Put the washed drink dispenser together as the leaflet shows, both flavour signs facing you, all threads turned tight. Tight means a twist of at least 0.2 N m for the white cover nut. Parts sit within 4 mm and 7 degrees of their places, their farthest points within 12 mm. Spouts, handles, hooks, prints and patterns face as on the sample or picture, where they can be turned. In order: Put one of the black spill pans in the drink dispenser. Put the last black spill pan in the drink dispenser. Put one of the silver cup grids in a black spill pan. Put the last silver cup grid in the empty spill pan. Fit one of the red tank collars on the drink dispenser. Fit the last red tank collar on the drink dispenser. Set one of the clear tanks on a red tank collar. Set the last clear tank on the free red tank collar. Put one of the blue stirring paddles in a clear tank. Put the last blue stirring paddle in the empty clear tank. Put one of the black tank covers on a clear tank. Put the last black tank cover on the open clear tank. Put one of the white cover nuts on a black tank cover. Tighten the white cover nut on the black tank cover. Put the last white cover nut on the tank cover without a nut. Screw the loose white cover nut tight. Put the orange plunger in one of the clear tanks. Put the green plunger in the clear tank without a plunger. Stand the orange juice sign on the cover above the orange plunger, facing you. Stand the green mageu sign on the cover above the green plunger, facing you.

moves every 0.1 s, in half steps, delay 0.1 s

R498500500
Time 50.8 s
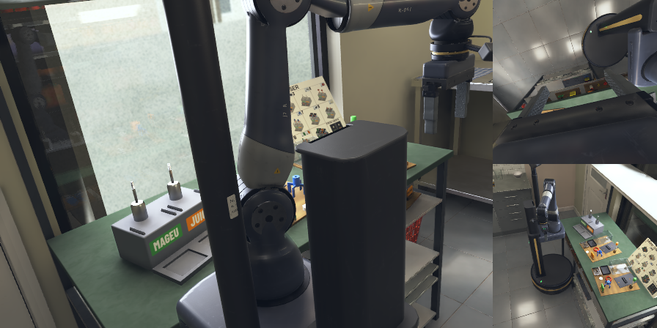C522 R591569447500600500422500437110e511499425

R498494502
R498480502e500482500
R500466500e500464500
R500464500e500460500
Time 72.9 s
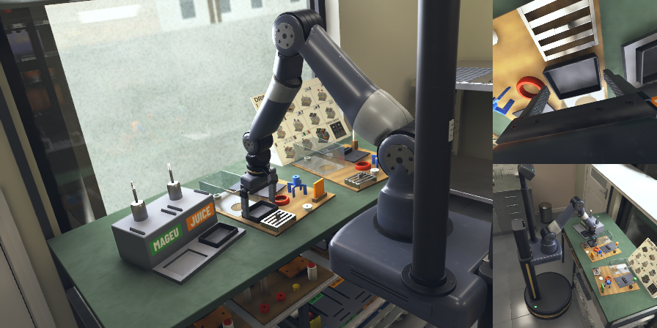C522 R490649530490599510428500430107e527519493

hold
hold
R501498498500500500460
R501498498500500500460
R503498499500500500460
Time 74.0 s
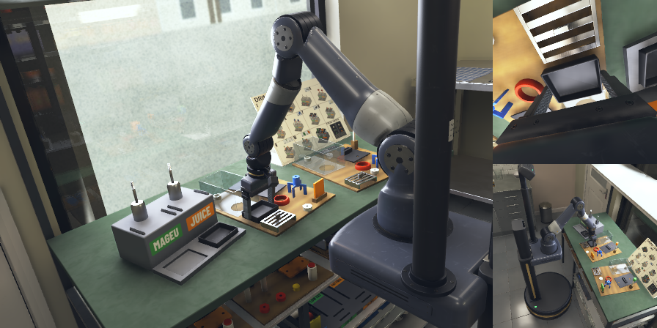C522 R490650530490599510428500430094e526520494

R502500501
hold
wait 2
R502480497
R501462491
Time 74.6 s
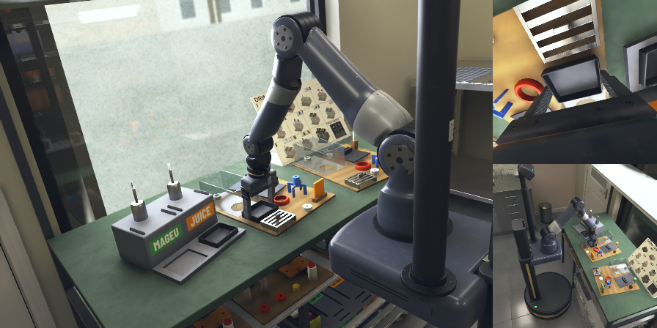C522 R490650530490599510428500430094e527520493

R494444469500498500500
R488440443
R483448418500496500500
R479466403500494500500
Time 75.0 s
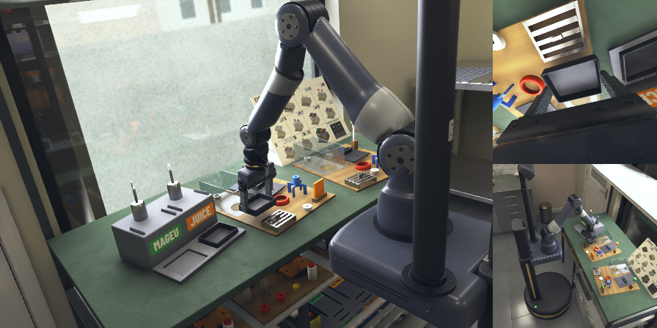C522 R488639522490599510429500429094e530511483

R471478398500492500500
R461482401499494502500
R446484409499494502500
R433486418498494499500
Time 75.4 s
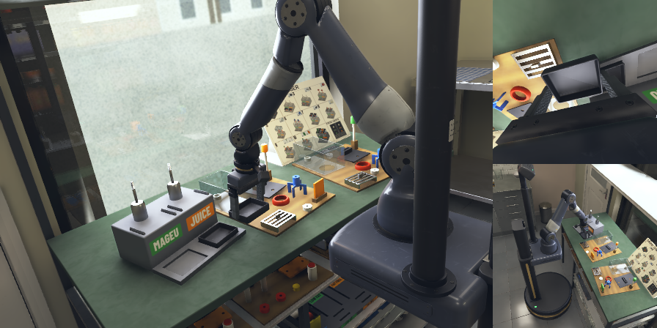C522 R480634500489599510433500426094e527507470

R422486430498494499500
R413486440499494502500
R407490448499494502500
R404494456499494502500
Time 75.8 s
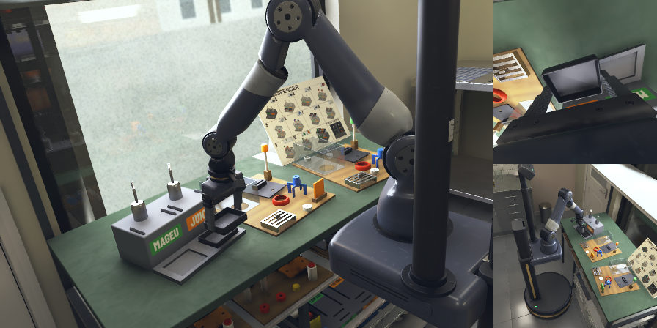C522 R462631486490599509436500423094e519511463

R405506462
R410520462500496500500
R433540471500496500500
R458554483
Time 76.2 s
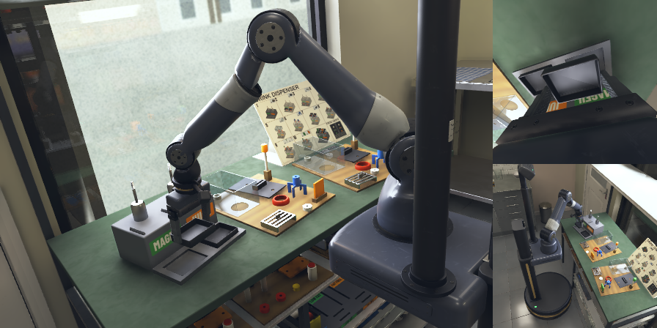C522 R442634477490599509439501421094e507521459

R483548493
R497532498
R503516499
R502508501
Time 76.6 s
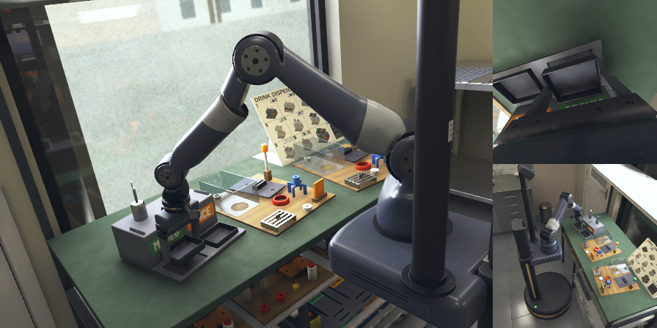C522 R438643476489599508439500421094e503526459

hold
hold
hold
hold
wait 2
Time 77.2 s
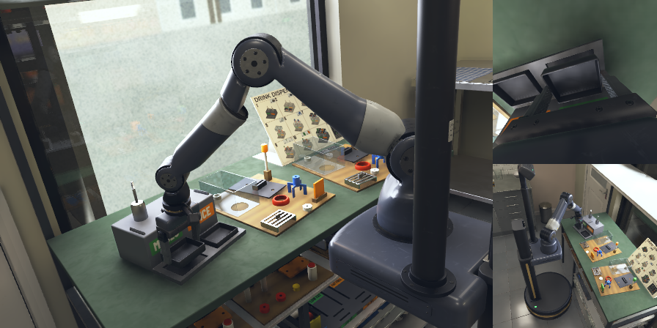C522 R438644476489599508439500421094e502527459

hold
R503498499
R503502499
R503512499
R503520499502498501500
R503522499
R503518499499500502500
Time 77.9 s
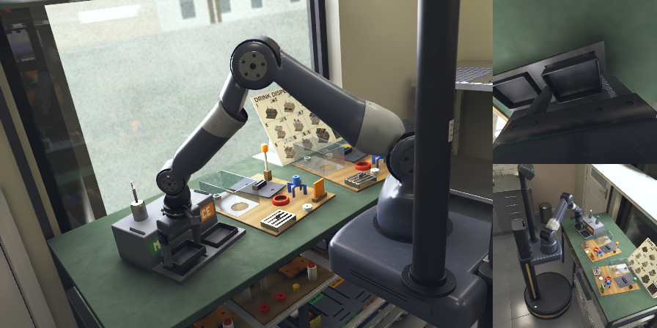C522 R438648476489599509440500420094e501529460

R503516499
R502512501
hold
hold
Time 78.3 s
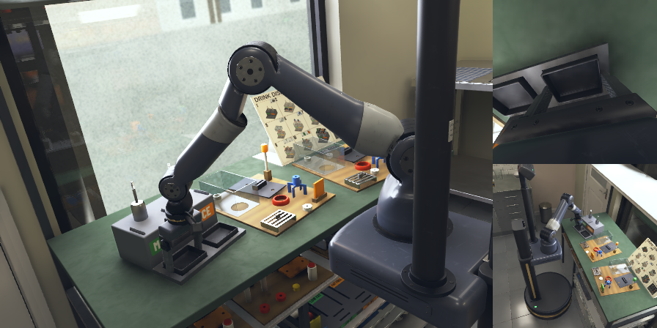C522 R438651476489599508439500421094e500531460

hold
R503498499500500500510
hold
hold
hold
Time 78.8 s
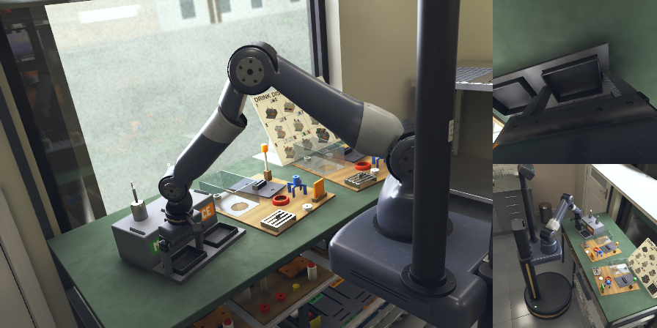C522 R438651476489599508439500421104e500531460

R502496501
R502482501
R506464502
R522446510
R540438523499502497460
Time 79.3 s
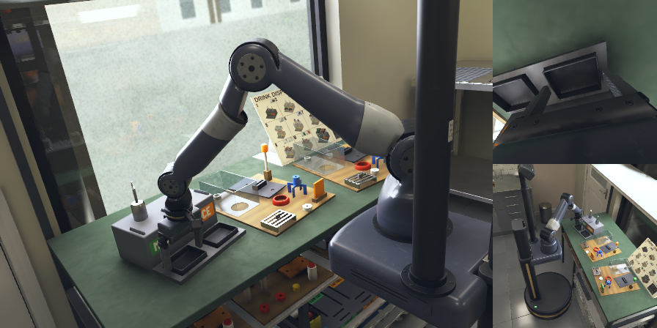C522 R439646476489599508439500421104e504526460

R561442535498504496460
R579454544498506496460
R587464550496506495460
R587472550496506495460
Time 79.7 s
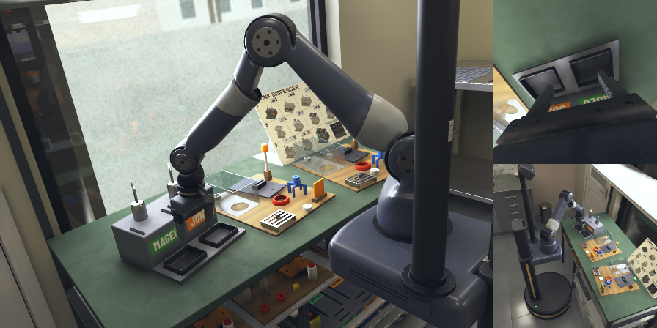C522 R453635484491599507437500423078e515515464

R589478551496504495460
R593480552496504495467
R592480553496506495500
R590482552498506496500
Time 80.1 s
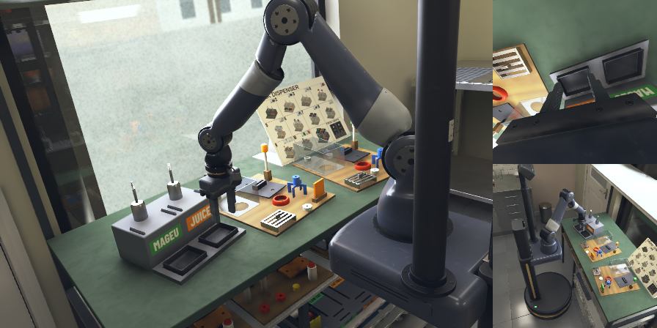C522 R472630495495600504434500425042e526508470

R592486553498506496500
R593492552496506495500
R591504551496506495500
R584518548496506495500
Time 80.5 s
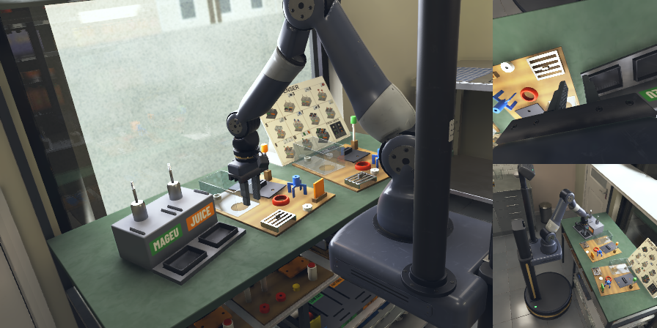C522 R492628506498600502431499428031e536504476

R563534536
R540546523499502497500
R520542509
R508528503
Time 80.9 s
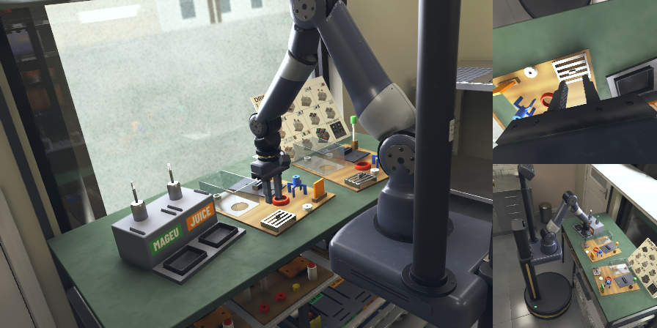C522 R503636513500600500429500430031e536507483

R501516498
R500508500
hold
hold
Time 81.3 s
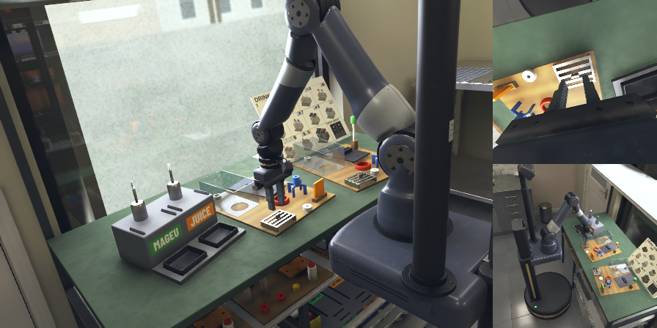C522 R503639513500600500429500430031e534508484

hold
R501514498
R501530498
R503538499
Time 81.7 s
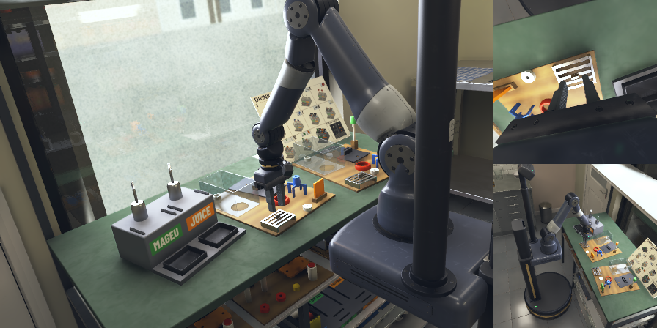C522 R503642513500600500429500430031e534509484

R503534499
R502524501
R500514500
hold
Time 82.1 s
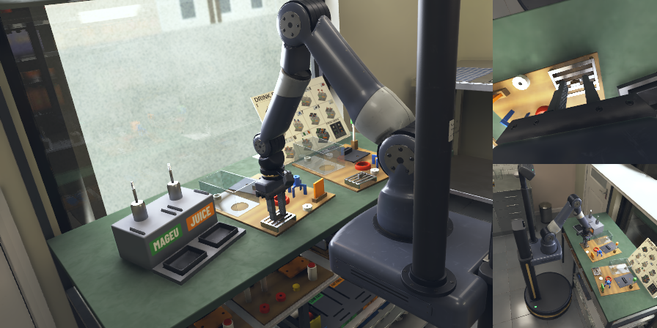C522 R503648513500600500429500430031e529514488

hold
R503498499500500500469
hold
hold
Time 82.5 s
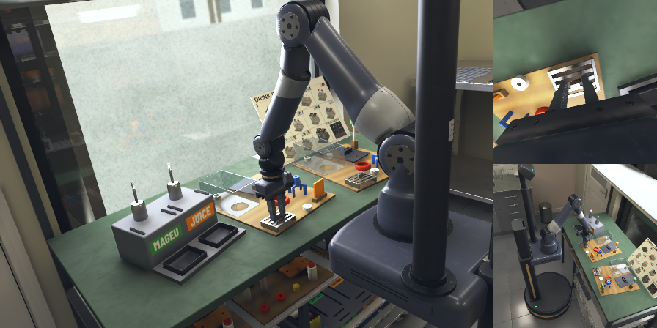C522 R503649513500600500429500430024e529514488

hold
hold
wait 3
R499480497
R492460494
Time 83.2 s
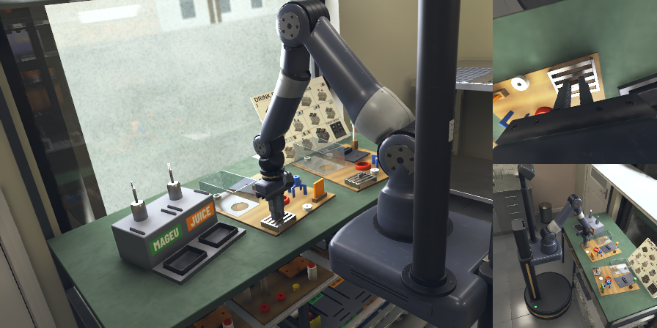C522 R503649513500600500429500430017e529514488

R469446481500498500500
R443440466500496500500
R424446452500494500500
R412458447499494502500
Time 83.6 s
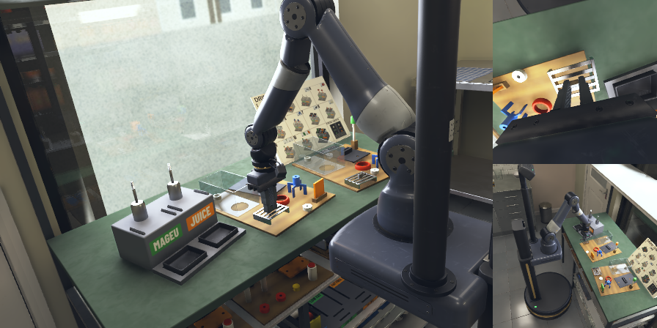C522 R494637508500600500430501428017e530508478

R409470445499494502500
R409474445499494502500
R408476444
R408478444500496500500
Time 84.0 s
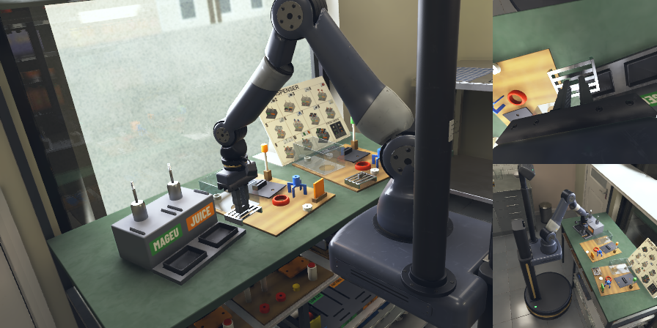C522 R474630496500600500433500425017e523510470

R408482444500494500500
R408486444499494502500
R408494444499494502500
R411506446499494502500
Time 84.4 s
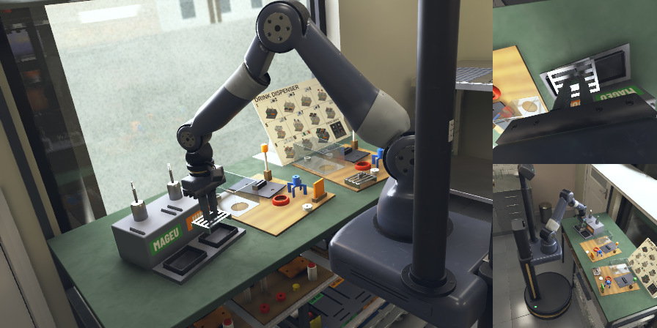C522 R454627484500600500436500423017e513516464

R427528457499494502500
R448546469
R474544485
R495532494
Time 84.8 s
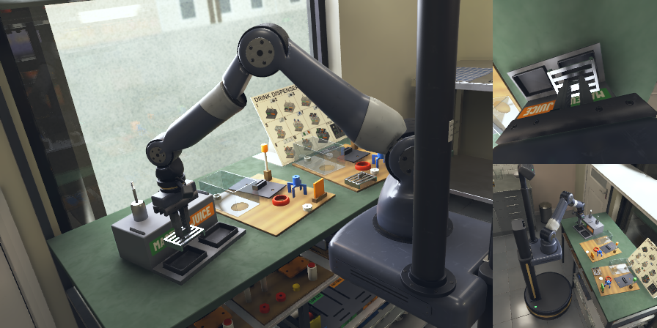C522 R439634476500600500439500421017e504526461

R503518499502500501500
R504510501
hold
hold
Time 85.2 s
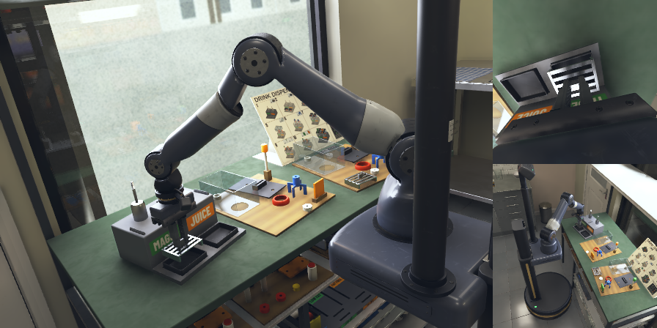C522 R439638475500600500439500421017e503527461

hold
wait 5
R500506500
R500516500
R502516501
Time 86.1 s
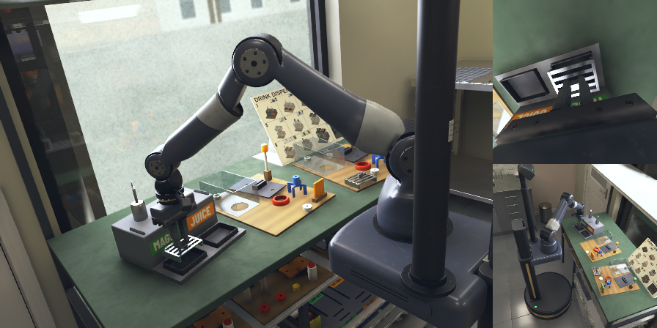C522 R439639476500600500439500421017e502527461

R502508501
R502506501
R503508499
R503510499
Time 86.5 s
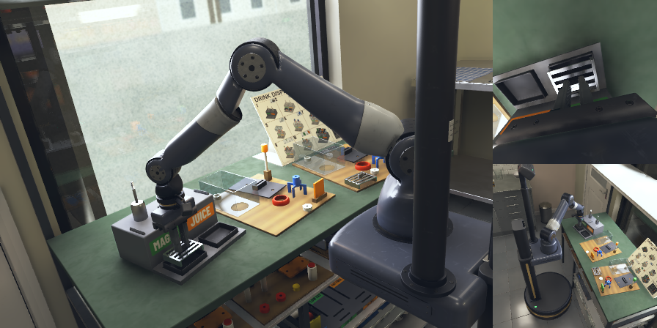C522 R438642476500600500439500421017e501529462

R503512499
R503514499
R503514499
R502514501
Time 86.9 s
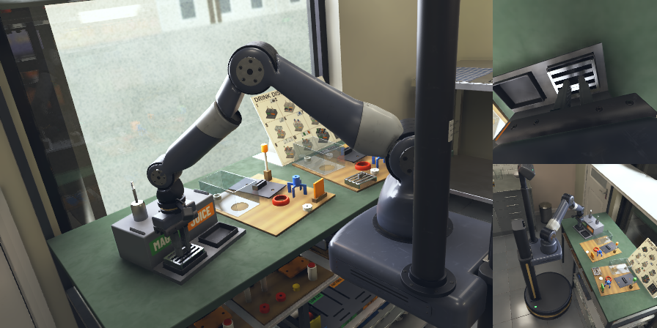C522 R438646476500600500439500421017e500531462

R502514501
hold
hold
hold
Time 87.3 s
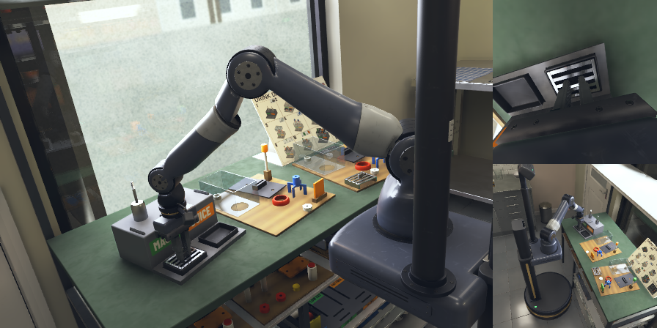C522 R438648476500600500439500421017e499533462

R503498499499498502510
hold
hold
hold
R503494499
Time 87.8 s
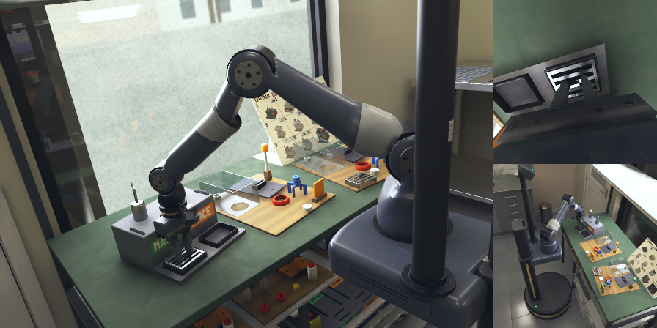C522 R438648476499600500440499420027e499533462

R503480499
R506462502
R526448515500502500500
R549440531500504500505
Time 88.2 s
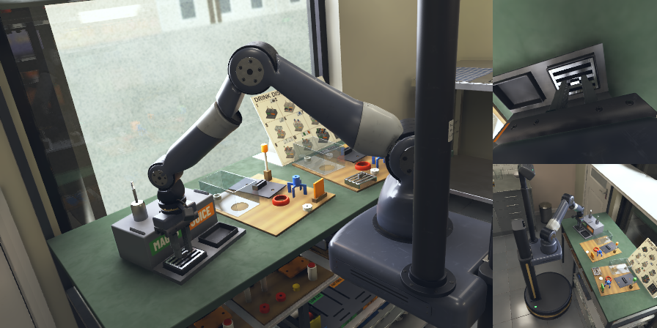C522 R439643476499600500440499420027e503527462

R570450546500506500500
R582464554500506500500
R591476558501508498500
R595484560501508498500
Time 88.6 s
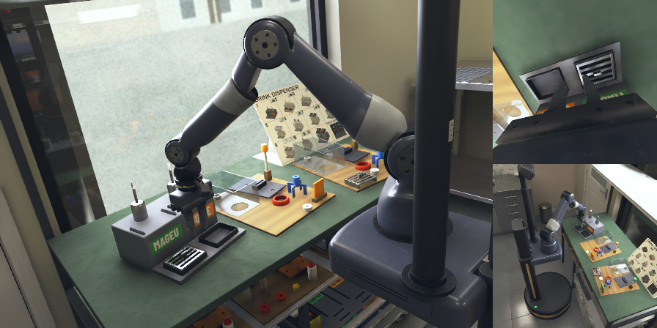C522 R454633486499600500436499423032e514516467

R595490560500506500500
R593490562500506500500
R593490559500508500500
R593492559501508498500
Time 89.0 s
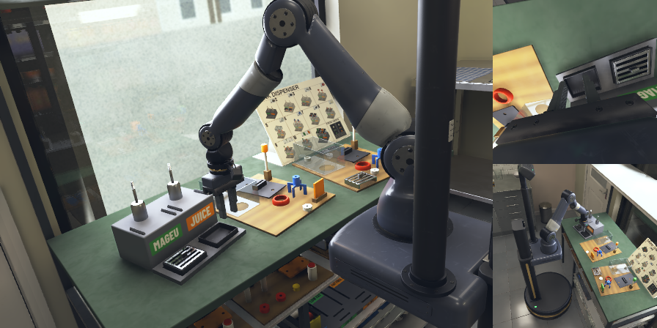C522 R472631498499600500433499426032e523511472

R593494559501506498500
R595492560500506500500
R593492562500508500500
R593492559501508498500
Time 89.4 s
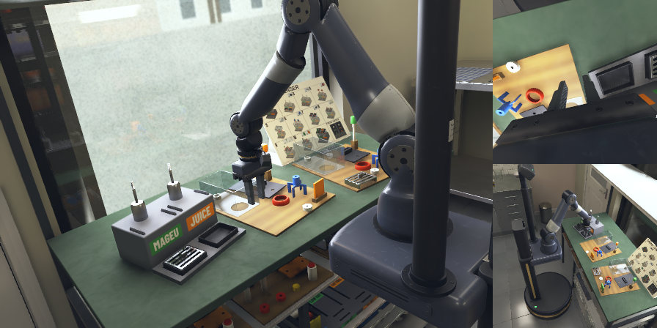C522 R492630510499600500429499430032e534506478

R593492559501506498500
R591492558501506498500
R592494561501506498500
R593494562500506500500
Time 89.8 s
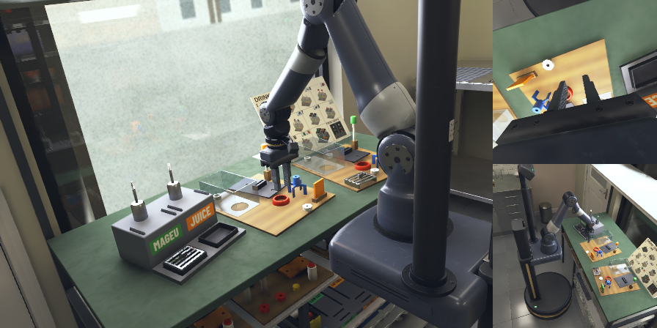C522 R512629523499600500425499434032e544503483

R595492560500508500500
R593492559501508498500
R591492558501508498500
R590494559501506498500
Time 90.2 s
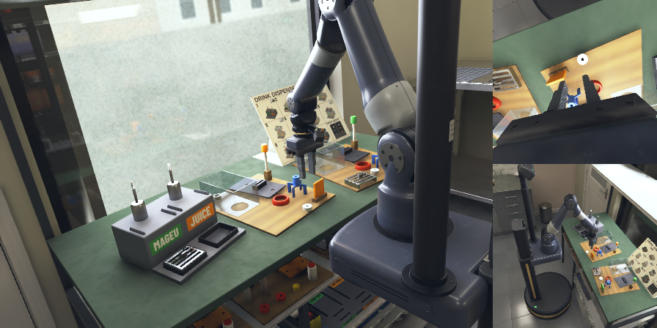C522 R535627538499600500421499438032e557503490

R593494559501506498500
R593494559500508500500
R593496559500508500500
R593502559501506498500
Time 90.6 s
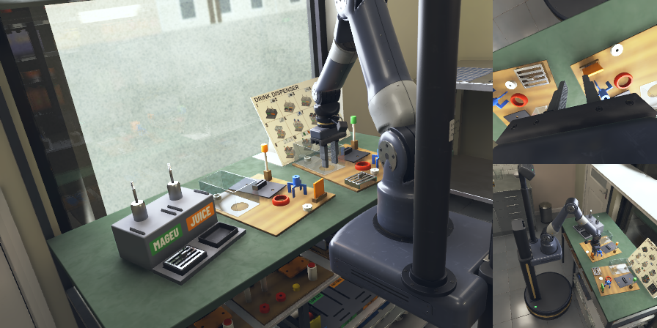C522 R555626551499600500418499443032e567505497

R589514558501506498500
R586526554501506498500
R568542542501506498500
R546552529
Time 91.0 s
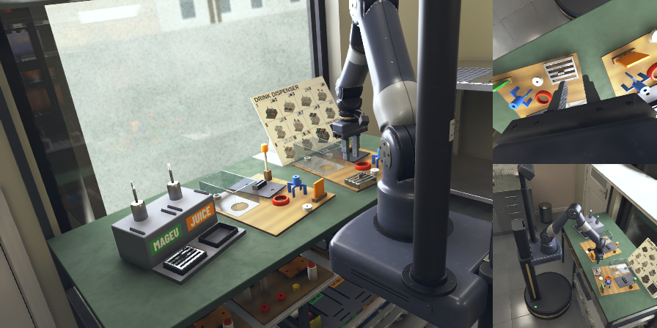C522 R573630563500600500416500446032e575512506

R521546515500502500500
R505532503
R501518498
R499508497
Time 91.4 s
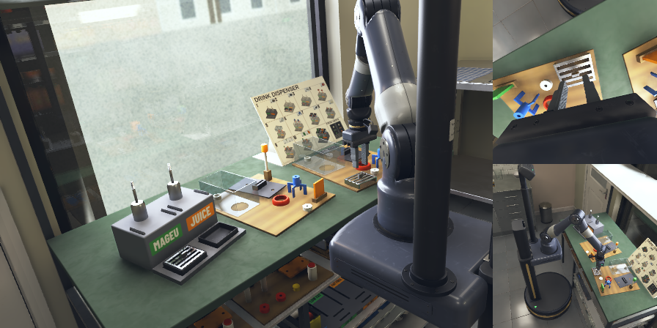C522 R578639566499600500415499448032e576517511

hold
hold
hold
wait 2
R497500498
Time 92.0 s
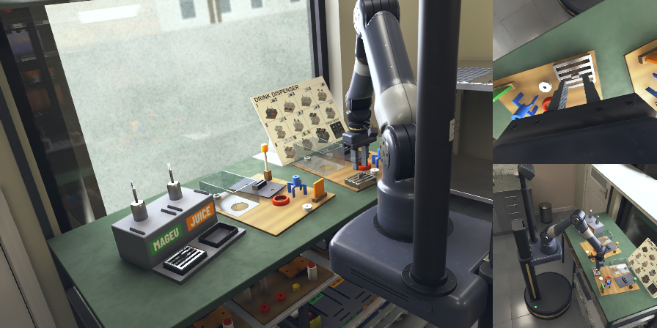C522 R578640566500600500415500448032e576517511

hold
hold
hold
R501514498
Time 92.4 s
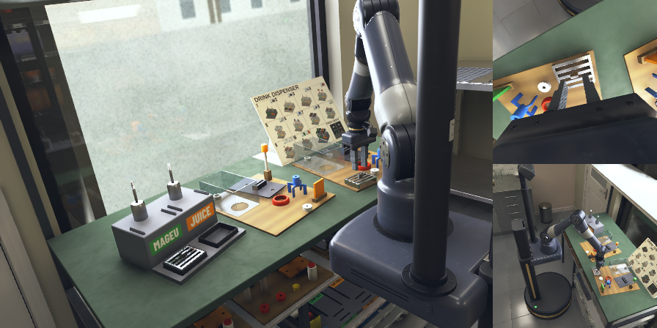C522 R577640566500600500415500448032e576517511

R501528498
R499536497
R499532497
R499524497
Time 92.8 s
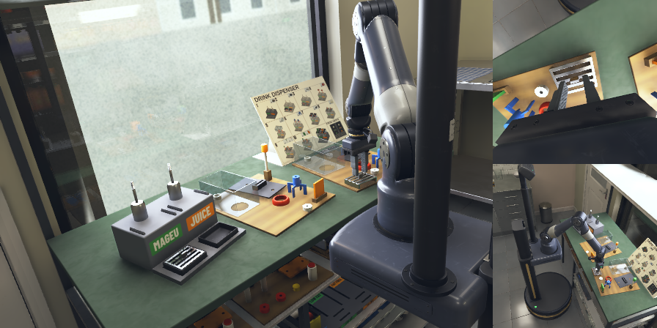C522 R577647565500600500415499448032e576521515

R501512498
R501504498
hold
R501500498500500500468
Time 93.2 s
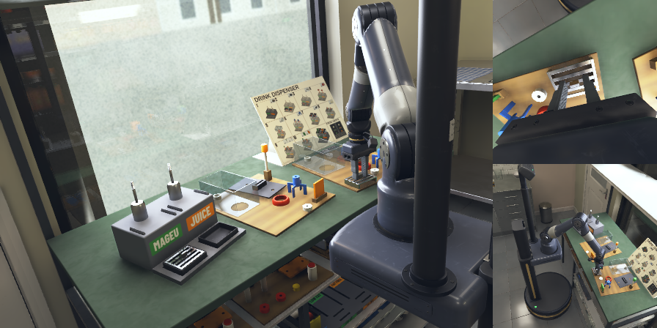C522 R577648565500600500415500448032e576522516

hold
hold
hold
hold
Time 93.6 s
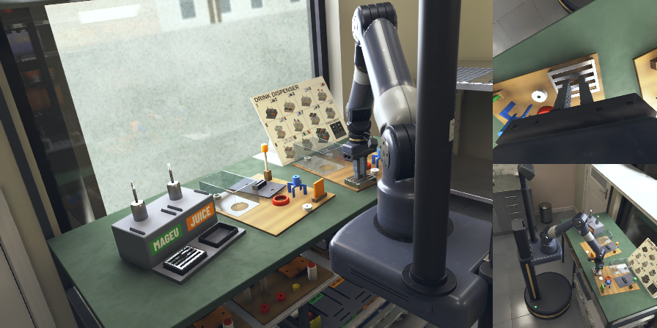C522 R577649565500600500415500448017e576522516

hold
R498480499
R497458498
R490432493
R477414487500498500500
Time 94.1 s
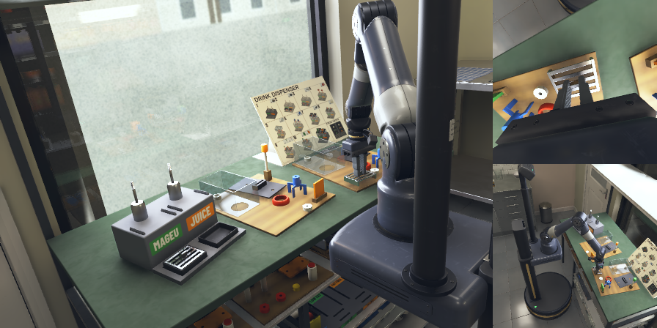C522 R577645565500600500415500448017e576520514

R455412477500496500500
R437422464500494500500
R421444456500492500500
R412462452500492500500
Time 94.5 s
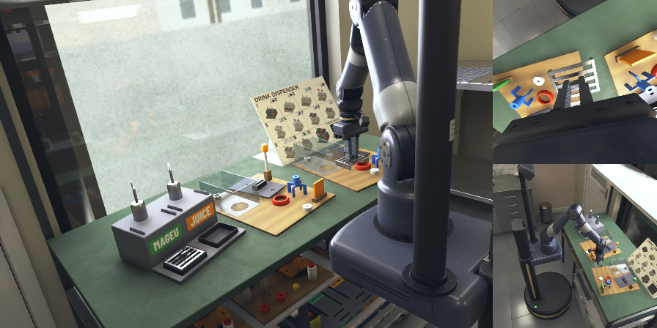C522 R568627561500600500416500445017e571509502

R404480449500492500500
R403490448499492502500
R404496446499492502500
R405498447499492502500
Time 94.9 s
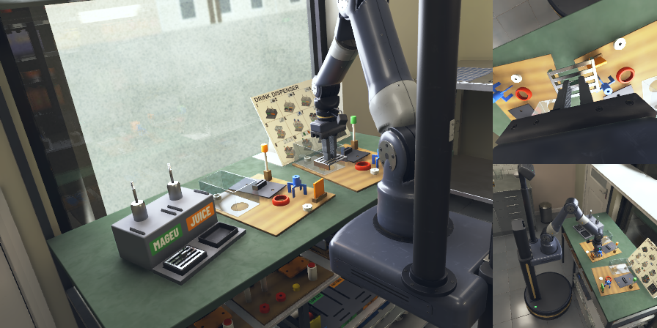C522 R546622549500600500420500440017e560503491

R404500446500490500500
R403500448500490500500
R405500447499492502500
R405500447499492502500
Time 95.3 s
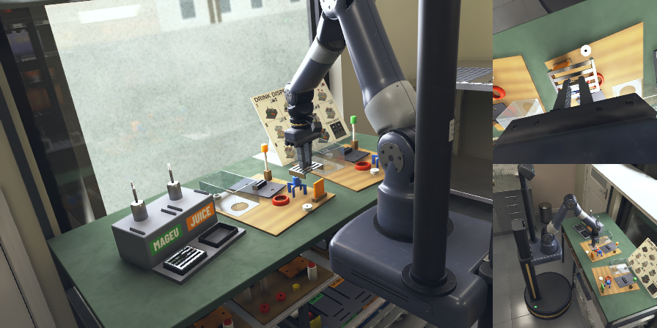C522 R524622537501600500424501434017e551503486

R405500447499492502500
R404500446499492502500
R404500449500492500500
R407500448500490500500
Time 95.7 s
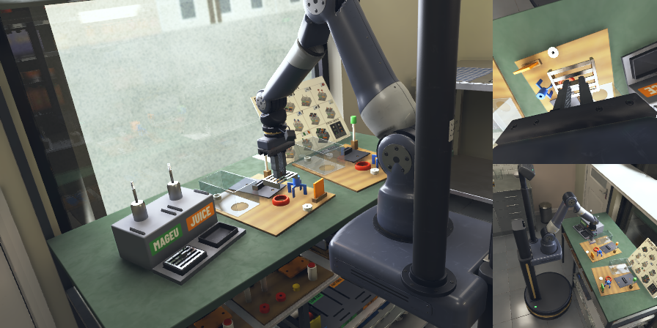C522 R503622526500600500429500430017e541504482

R405500447499490502500
R405502447499492502500
R404506449501492503500
R407510448501492503500
